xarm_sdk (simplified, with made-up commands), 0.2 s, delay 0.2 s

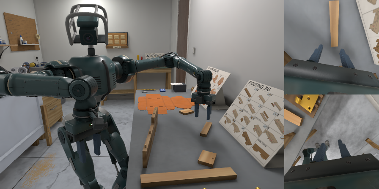R 469 -351 149, 0 -1 -100, -2 -100 1, 40. L 581 259 102, 4 -1 -100, 99 -10 4, 54. Base. Camera 901 -623 472, -61 74 -27, 77 63 -2
right.set_servo_cartesian([468.6, -350.7, 149.2, 179.5, 0.1, -1.2])
right.set_gripper_position(311)
left.set_servo_cartesian([580.9, 259.2, 101.9, 177.6, 0.6, 84.0])
left.set_gripper_position(419)
base.move(0.0, 0.0, 0.0)

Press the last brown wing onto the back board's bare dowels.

right.set_servo_cartesian([468.6, -350.8, 148.9, 179.5, 0.1, -1.2])
left.set_servo_cartesian([588.8, 297.9, 59.1, 179.6, 0.1, 99.0])
base.move(0.1, -0.1, 0.0)
